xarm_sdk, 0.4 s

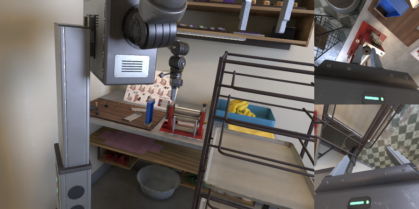R 300 -415 1450, 0 0 -100, 0 -100 0, 110. L 480 242 1037, 0 0 -100, 40 92 0, 24. Base. Camera -225 -862 1423, 46 83 -32, 89 -45 10
right.set_servo_cartesian([300.2, -414.6, 1450.2, -180.0, 0.0, 0.0])
right.set_gripper_position(850)
left.set_servo_cartesian([479.9, 241.7, 1037.0, -179.8, 0.1, 156.4])
left.set_gripper_position(184)
base.move(0.0, 0.0, 0.0)

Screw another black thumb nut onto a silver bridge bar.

right.set_servo_cartesian([300.2, -414.1, 1450.4, -180.0, 0.0, 0.0])
left.set_servo_cartesian([480.1, 242.5, 1031.7, -180.3, 0.1, 156.4])
left.set_gripper_position(0)
base.move(0.0, 0.1, 0.0)
